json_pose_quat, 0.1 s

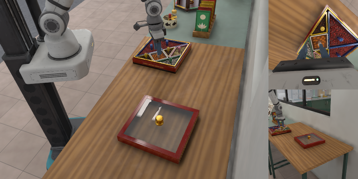R 511 23 94, 6 1 -100, -19 98 0, 43. Camera 442 -987 741, -5 75 -66, 100 -1 -9
{"arm": {"position": [0.511, 0.023, 0.094], "rotation": [0.030, -0.093, 0.995, 0.004], "gripper": 0.043}}

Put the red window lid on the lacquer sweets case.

{"arm": {"position": [0.507, -0.032, 0.095], "rotation": [0.026, -0.086, 0.996, 0.003], "gripper": 0.050}}
